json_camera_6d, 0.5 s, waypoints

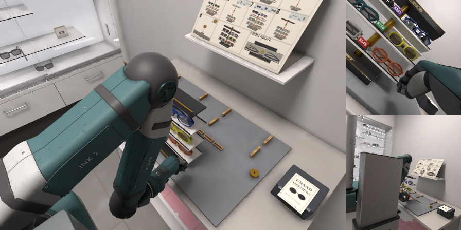R 26 186 708, 49 25 83, 57 -82 -9, 0, tips 15 41 124, 21 51 125, 4 50 125. Base. Camera 712, -3 -70 -71
{"arm": {"position": [0.026, 0.186, 0.708], "rotation": [-0.657, -0.518, 0.547, 0.569, -0.817, -0.090], "gripper": 0.000, "thumb": [0.015, 0.041, 0.124], "index": [0.021, 0.051, 0.125], "middle": [0.004, 0.050, 0.125]}, "base": [0.000, 0.000, 0.000]}

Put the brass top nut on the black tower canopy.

{"arm": {"position": [0.040, 0.201, 0.696], "rotation": [-0.616, -0.535, 0.578, 0.580, -0.805, -0.127], "gripper": 0.000, "thumb": [0.015, 0.044, 0.122], "index": [0.021, 0.049, 0.124], "middle": [0.004, 0.049, 0.125]}, "base": [0.000, 0.000, 0.000]}
